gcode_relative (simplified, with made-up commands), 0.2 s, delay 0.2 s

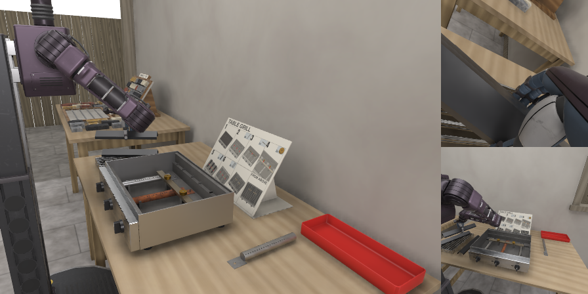R 332 126 148, -1 0 -100, 42 91 0, 53, tips 13 6 105, 18 71 105, 3 71 105, -10 72 102, -23 66 92. Base. Camera 3 -1243 537, 49 81 -31, 86 -51 3

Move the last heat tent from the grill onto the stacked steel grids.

G91 G1 X-0.1 Y1.5 Z-40.9 A-0.2 B-0.2 C-0.3 S38.1
